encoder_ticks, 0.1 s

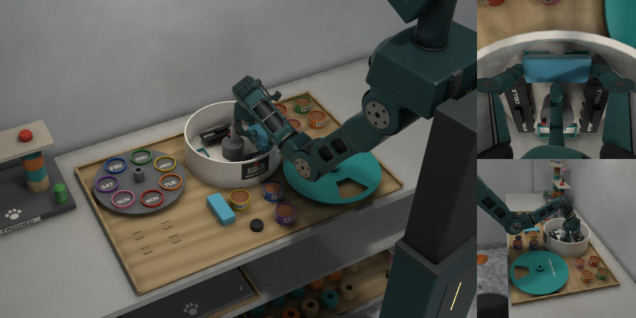R joints -2 28 86 -30 -84 -142, 577 -44 55, -1 -7 -100, -74 67 -4, 78, tips 0 -65 153, 56 32 154, 11 -6 131. Torso joints 637. Base. Camera -566 960 1333, 57 -48 -67, -64 -77 0
2021,2372,3023,1704,1096,438,78,0,-65,153,56,32,154,11,-6,131,637,0,0,2048

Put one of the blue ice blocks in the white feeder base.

2033,2365,3026,1726,1105,444,63,0,-58,153,47,28,154,10,-6,131,637,0,0,2048
